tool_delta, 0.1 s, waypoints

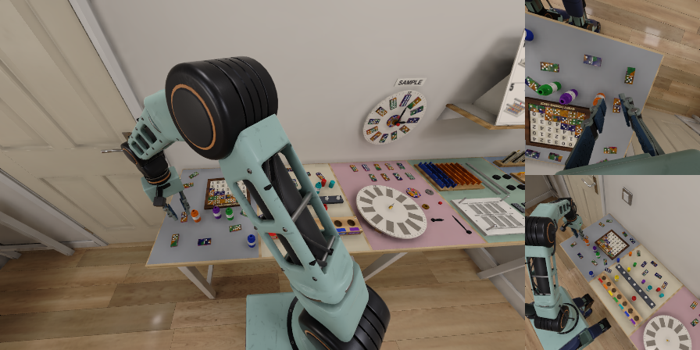R -299 543 354, -1 100 0, -83 0 -56, 32. Base. Head -3 45. Camera 1500, 0 71 71, 100 0 0

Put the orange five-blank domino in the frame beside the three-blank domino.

R522545522500500534500 B500500500 E502500
